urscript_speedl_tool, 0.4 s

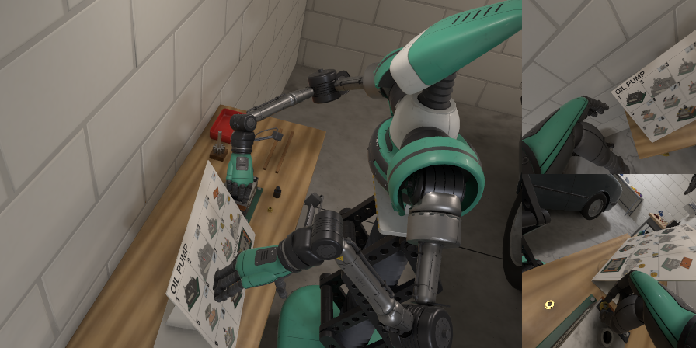R 61 1048 1056, 1 100 1, 4 1 -100, 5, tips 15 32 124, 16 60 124, 7 44 67, -10 40 59, -22 41 54. L 68 790 553, 0 100 0, 100 0 -9, 96, tips 15 12 123, 21 -106 124, 4 -106 125, -13 -107 122, -28 -104 102. Base. Camera 1132, 7 67 74, 99 -11 0

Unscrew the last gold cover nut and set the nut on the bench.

speedl(in_tool([-0.001, -0.005, -0.001, -0.01, -0.01, 1.85]), a=5) # right
rq_move(245) # right
set_thumb([0.000, 0.000, 0.000]) # right
set_index([0.000, 0.000, 0.000]) # right
set_middle([-0.001, 0.000, 0.009]) # right
set_ring([0.000, 0.000, 0.009]) # right
set_little([-0.001, -0.002, 0.009]) # right
speedl(in_tool([0.000, 0.000, 0.000, 0.00, 0.00, 0.00]), a=5) # left
rq_move(0) # left
set_thumb([0.000, 0.000, 0.000]) # left
set_index([0.000, 0.000, 0.000]) # left
set_middle([0.000, 0.000, 0.000]) # left
set_ring([0.000, 0.000, 0.000]) # left
set_little([0.000, 0.000, 0.000]) # left
set_base([0.000, 0.000, 0.000])
